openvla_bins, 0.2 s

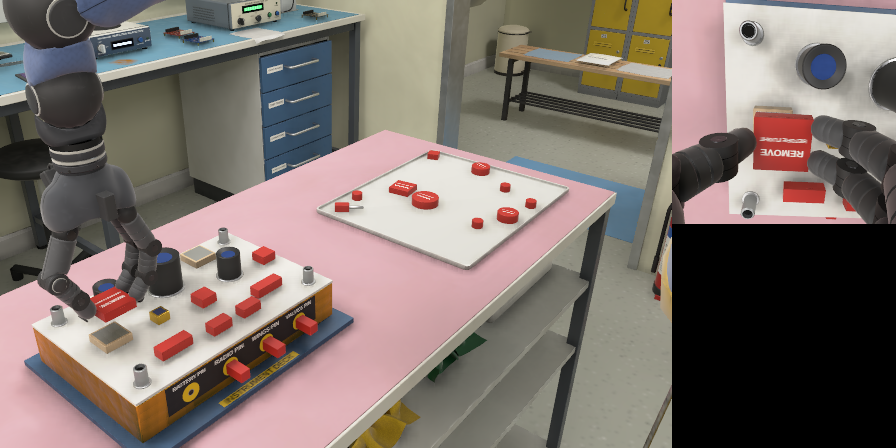R -291 89 856, 2 88 47, 65 -37 67, 41, tips 0 -33 176, 15 30 178, -15 30 178. Base. Camera 616, 0 -89 -46

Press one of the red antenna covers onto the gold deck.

126 142 132 128 128 128 44 128 128 128 128 128 128 128 128 128 128 128 128
